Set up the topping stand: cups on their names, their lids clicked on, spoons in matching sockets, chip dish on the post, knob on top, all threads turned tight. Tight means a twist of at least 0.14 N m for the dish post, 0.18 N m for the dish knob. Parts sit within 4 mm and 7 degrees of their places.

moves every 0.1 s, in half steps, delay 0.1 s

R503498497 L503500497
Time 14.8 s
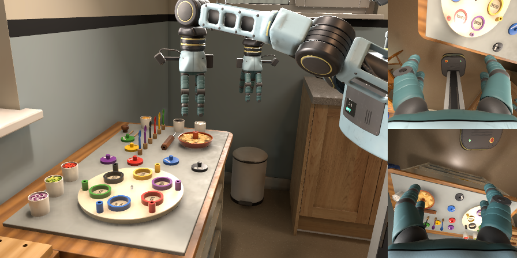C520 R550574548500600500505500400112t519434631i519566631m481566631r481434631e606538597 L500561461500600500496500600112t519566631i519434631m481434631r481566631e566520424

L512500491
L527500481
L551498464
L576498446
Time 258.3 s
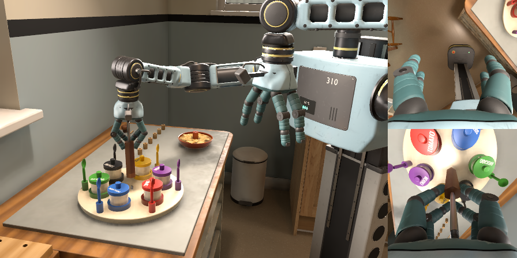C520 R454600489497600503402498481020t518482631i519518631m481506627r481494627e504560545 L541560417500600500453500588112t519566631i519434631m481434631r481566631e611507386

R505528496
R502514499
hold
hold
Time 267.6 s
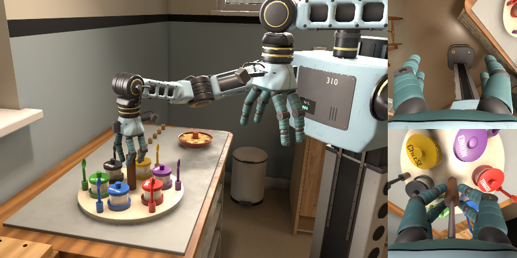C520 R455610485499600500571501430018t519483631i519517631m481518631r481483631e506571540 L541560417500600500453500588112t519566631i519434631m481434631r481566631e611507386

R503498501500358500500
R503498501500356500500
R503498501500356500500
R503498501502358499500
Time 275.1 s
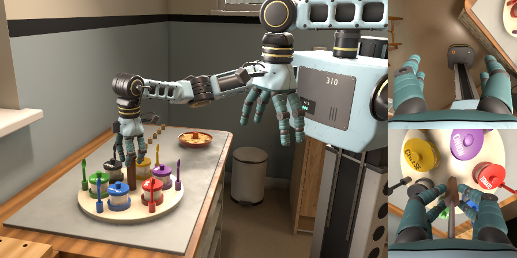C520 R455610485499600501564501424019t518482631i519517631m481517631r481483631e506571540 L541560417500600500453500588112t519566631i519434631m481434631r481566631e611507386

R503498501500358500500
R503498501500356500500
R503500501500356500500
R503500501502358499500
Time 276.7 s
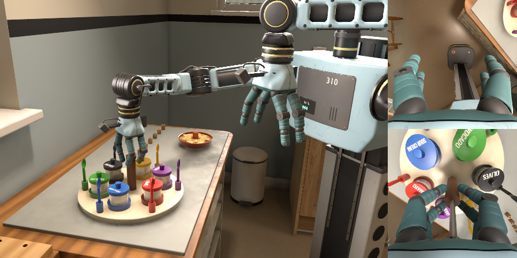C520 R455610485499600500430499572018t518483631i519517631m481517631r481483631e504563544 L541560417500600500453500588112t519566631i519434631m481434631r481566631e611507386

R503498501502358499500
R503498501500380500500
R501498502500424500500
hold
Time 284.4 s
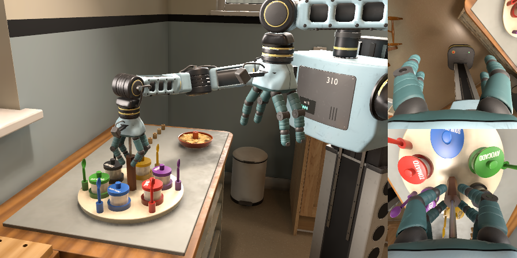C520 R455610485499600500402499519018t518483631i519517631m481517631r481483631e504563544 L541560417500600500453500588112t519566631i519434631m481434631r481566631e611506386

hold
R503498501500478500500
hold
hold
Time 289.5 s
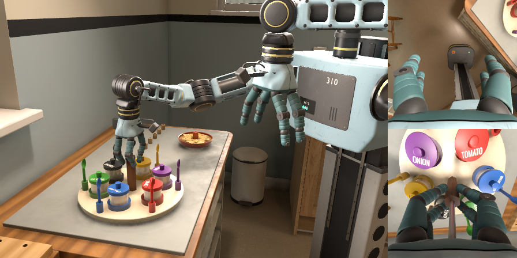C520 R455611485500600500470500405016t519484631i519515631m481515631r481485631e507574539 L541560417500600500453500588112t519566631i519434631m481434631r481566631e611507386

R503498501500366500500
R503498501502360499500
R503498501502358499500
R503498501502358499500
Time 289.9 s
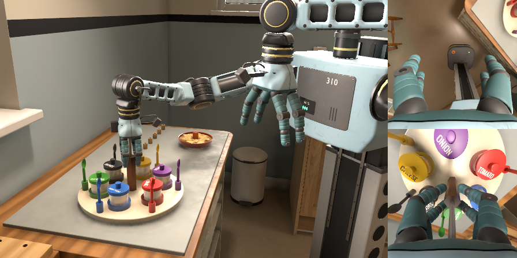C520 R455611485499600500539500408019t519483631i519517631m481517631r481483631e506572540 L541560417500600500453500588112t519566631i519434631m481434631r481566631e611507386

R503498501500358500500
R503498501500358500500
R503498501500356500500
R503500501500356500500
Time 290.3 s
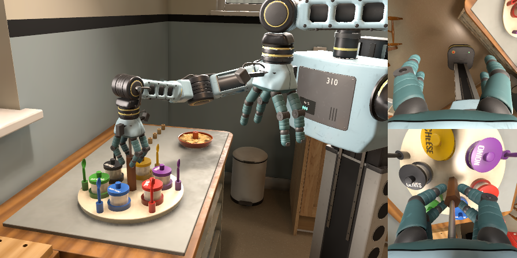C520 R455611485499600500593501464018t519483631i519517631m481518631r481483631e506570541 L541560417500600500453500588112t519566631i519434631m481434631r481566631e611507386

R501498502500358500500
R501498502500358500500
R503498501502358499500
R503498501502358499500
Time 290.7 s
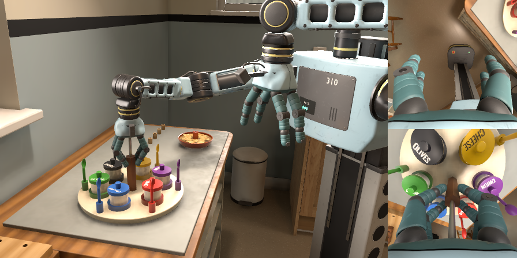C520 R455611485499600500591500542018t519483631i519517631m481518631r481483631e505567542 L541560417500600500453500588112t519566631i519434631m481434631r481566631e611507386

R503498501500358500500
R503500501500356500500
R503498501500356500500
R503498501500358500500
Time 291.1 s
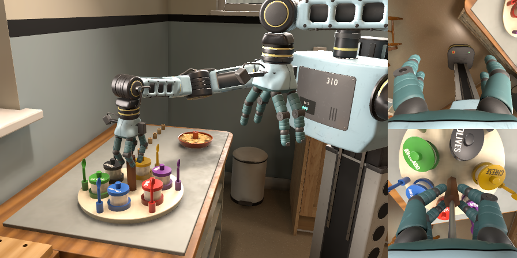C520 R455611485500600500533500594018t519483631i519517631m481518631r481483631e505565543 L541560417500600500453500588112t519566631i519434631m481434631r481566631e611507386

R503498501500358500500
R503498501500358500500
R502498499500356500500
R502498499502358499500
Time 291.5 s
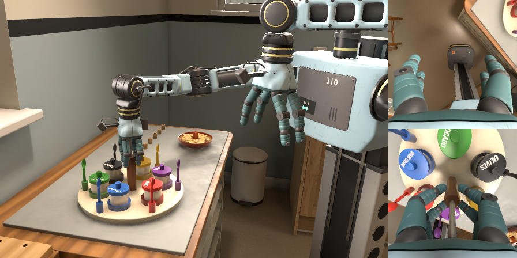C520 R455611485499600500455500589018t519483631i519517631m481518631r481483631e505564544 L541560417500600500453500588112t519566631i519434631m481434631r481566631e611507386

R503498501502358499500
R503498501502358499500
R503498501500364500500
R503498501500402500500
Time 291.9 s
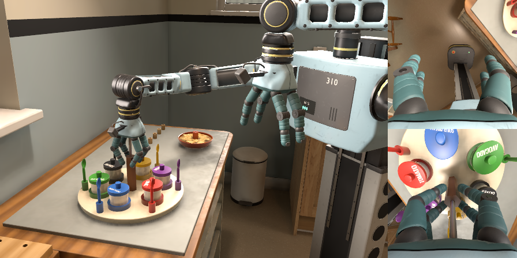C520 R455611485499600501405499530018t519483631i519517631m481518631r481483631e504562544 L541560417500600500453500588112t519566631i519434631m481434631r481566631e611507386

R503500501500444500500
hold
hold
hold
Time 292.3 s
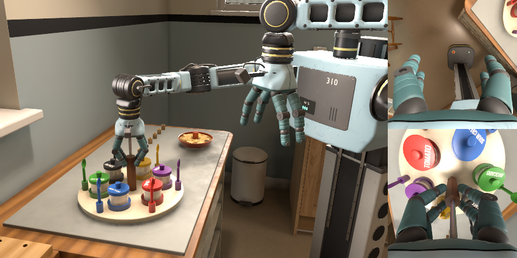C520 R455611485499600500401499487018t519483631i519517631m481518631r481483631e504562544 L541560417500600500453500588112t519566631i519434631m481434631r481566631e611507386

hold
R503498501500498500500t499504500i500495500m500495500r500504500
hold
Rt500504500i500495500r500504500
Rt500504500i500495500m500495500r500504500
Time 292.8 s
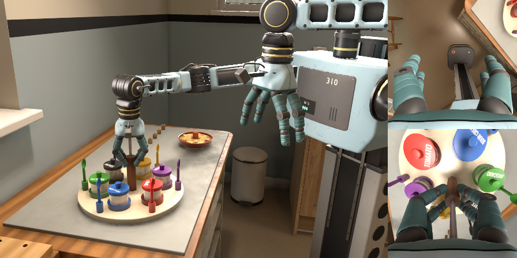C520 R455611485499600500401499486013t519485631i519514631m481515631r481485631e504562544 L541560417500600500453500588112t519566631i519434631m481434631r481566631e611507386

Rt500504500i500495500m500495500r500504500
R503498501500506500500t500504500i500495500r500504500
R503498501500544500500t500504500i500495500m500495500r500504500
R503498501498588501500t500504500i500495500m500495500r500504500e501514493
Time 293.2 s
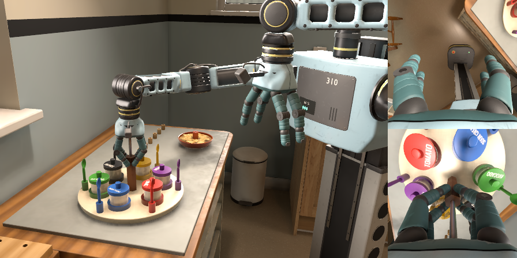C520 R455611485499600500401499486004t519490631i519509631m481510631r481489631e504562544 L541560417500600500453500588112t519566631i519434631m481434631r481566631e611507386

R503500501498620501500t500501500m500500499r500504500
R503500501498636501500t500499500m500500499r500504500
R503500501500642500500t500509496i500485493m500485493r500512494
R503500501500644500500t500519490i500473483m500471483r500524485
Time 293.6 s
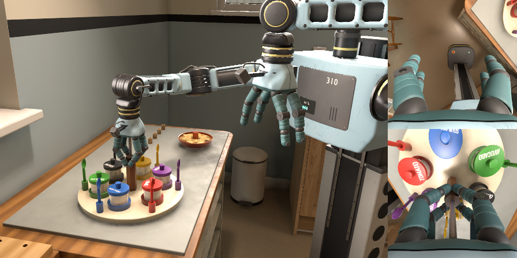C520 R455611485499600500409499541000t519490631i519506632m481510631r481493631e505563544 L541560417500600500453500588112t519566631i519434631m481434631r481566631e611507386

R503500501500644500500t500526484i500465473m500462473r500532476
R503498501499644503500i500466473m500465474r500531476
R503498501499642503500r500531476
R503498501499642503500
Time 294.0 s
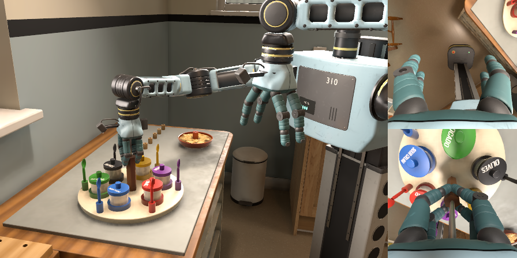C520 R455611485500600500467500594000t519493630i519503631m481506630r481496630e505565543 L541560417500600500453500588112t519566631i519434631m481434631r481566631e611507386

R503496501498644501500
R502498499498644501500
R502498499498644501500
R503498501500644500500
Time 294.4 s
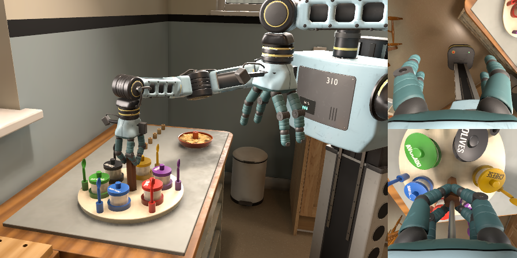C520 R455611485499600500545500589000t519493630i519503631m481506630r481496630e505566543 L541560417500600500453500588112t519566631i519434631m481434631r481566631e611507386

R503498501500644500500
R503498501500644500500
R503498501501644502500
R503498501499644503500e503516488
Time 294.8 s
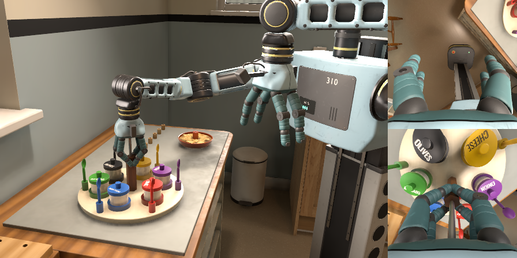C520 R455611485500600500596500529000t519494630i519503631m481506630r481496630e505568542 L541560417500600500453500588112t519566631i519434631m481434631r481566631e611507386

R503498501498644501500
R503498501498644501500
R503498501500644500500
R501498502500644500500
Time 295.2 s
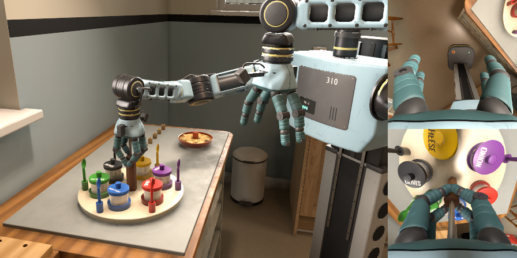C520 R455611485499600500587501451000t519494630i519503631m481506630r481496630e506570541 L541560417500600500453500588112t519566631i519434631m481434631r481566631e611506386

R503498501500644500500
R501498502498636501500
R502498504498600501500i500468474
R502498504
